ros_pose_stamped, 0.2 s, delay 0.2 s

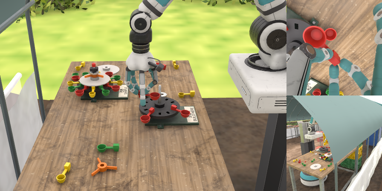R 496 4 168, 0 1 -100, 97 -25 0, 18, tips 0 -17 145, 93 -30 143, 10 14 146, -10 13 146, -100 -32 140. Base. Camera 491 1125 722, 0 -89 -46, -100 1 -1
pose: {position: {x: 0.4963, y: 0.0042, z: 0.1677}, orientation: {x: -0.789, y: -0.614, z: -0.004, w: 0.001}}
gripper: {position: 0.0182}
thumb: {thumb_x: 0.0000, thumb_y: -0.0169, thumb_z: 0.1448}
index: {index_x: 0.0932, index_y: -0.0304, index_z: 0.1432}
middle: {middle_x: 0.0101, middle_y: 0.0143, middle_z: 0.1455}
ring: {ring_x: -0.0102, ring_y: 0.0134, ring_z: 0.1456}
little: {little_x: -0.0996, little_y: -0.0322, little_z: 0.1402}
base: {forward: 0.0000, left: 0.0000, turn_left: 0.000}

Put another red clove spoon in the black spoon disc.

pose: {position: {x: 0.4921, y: -0.0242, z: 0.1873}, orientation: {x: -0.551, y: -0.835, z: 0.001, w: 0.002}}
gripper: {position: 0.0034}
thumb: {thumb_x: 0.0000, thumb_y: -0.0099, thumb_z: 0.1418}
index: {index_x: 0.0886, index_y: -0.0293, index_z: 0.1454}
middle: {middle_x: 0.0074, middle_y: 0.0097, middle_z: 0.1432}
ring: {ring_x: -0.0069, ring_y: 0.0089, ring_z: 0.1425}
little: {little_x: -0.1003, little_y: -0.0323, little_z: 0.1400}
